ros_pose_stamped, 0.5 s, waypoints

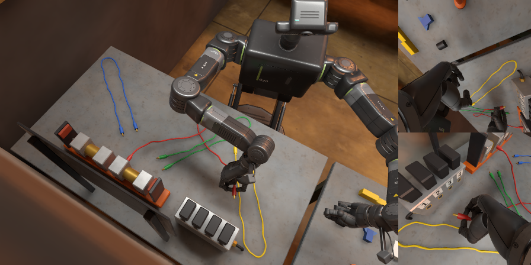R 572 -49 938, 36 33 -87, 8 -94 -33, 2, tips 18 34 106, 20 58 107, 6 45 62, -10 43 56, -22 42 50. L 587 230 1022, -9 -89 -45, 10 -46 88, 15, tips 17 -26 107, 17 -68 108, 6 -43 74, -10 -40 66, -22 -39 60. Base. Camera 863 -120 1943, -43 -10 -90, -27 96 2
right_pose: {position: {x: 0.5724, y: -0.0487, z: 0.9383}, orientation: {x: -0.968, y: -0.008, z: -0.186, w: 0.170}}
right_gripper: {position: 0.0024}
right_thumb: {thumb_x: 0.0176, thumb_y: 0.0342, thumb_z: 0.1056}
right_index: {index_x: 0.0196, index_y: 0.0578, index_z: 0.1072}
right_middle: {middle_x: 0.0065, middle_y: 0.0453, middle_z: 0.0624}
right_ring: {ring_x: -0.0103, ring_y: 0.0431, ring_z: 0.0560}
right_little: {little_x: -0.0220, little_y: 0.0418, little_z: 0.0504}
left_pose: {position: {x: 0.5871, y: 0.2305, z: 1.0216}, orientation: {x: 0.852, y: 0.019, z: -0.065, w: 0.519}}
left_gripper: {position: 0.0147}
left_thumb: {thumb_x: 0.0169, thumb_y: -0.0260, thumb_z: 0.1066}
left_index: {index_x: 0.0170, index_y: -0.0683, index_z: 0.1081}
left_middle: {middle_x: 0.0060, middle_y: -0.0431, middle_z: 0.0739}
left_ring: {ring_x: -0.0099, ring_y: -0.0401, ring_z: 0.0658}
left_little: {little_x: -0.0216, little_y: -0.0393, little_z: 0.0595}
base: {forward: 0.0000, left: 0.0000, turn_left: 0.000}

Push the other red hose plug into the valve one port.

right_pose: {position: {x: 0.5848, y: -0.0104, z: 0.9351}, orientation: {x: -0.935, y: 0.166, z: -0.205, w: 0.235}}
right_gripper: {position: 0.0000}
right_thumb: {thumb_x: 0.0195, thumb_y: 0.0442, thumb_z: 0.1000}
right_index: {index_x: 0.0205, index_y: 0.0476, index_z: 0.1020}
right_middle: {middle_x: 0.0065, middle_y: 0.0446, middle_z: 0.0622}
right_ring: {ring_x: -0.0106, ring_y: 0.0426, ring_z: 0.0556}
right_little: {little_x: -0.0216, little_y: 0.0418, little_z: 0.0503}
left_pose: {position: {x: 0.5871, y: 0.2299, z: 1.0216}, orientation: {x: 0.852, y: 0.019, z: -0.065, w: 0.519}}
left_thumb: {thumb_x: 0.0170, thumb_y: -0.0255, thumb_z: 0.1059}
left_index: {index_x: 0.0171, index_y: -0.0666, index_z: 0.1068}
left_middle: {middle_x: 0.0060, middle_y: -0.0432, middle_z: 0.0740}
left_little: {little_x: -0.0215, little_y: -0.0394, little_z: 0.0591}
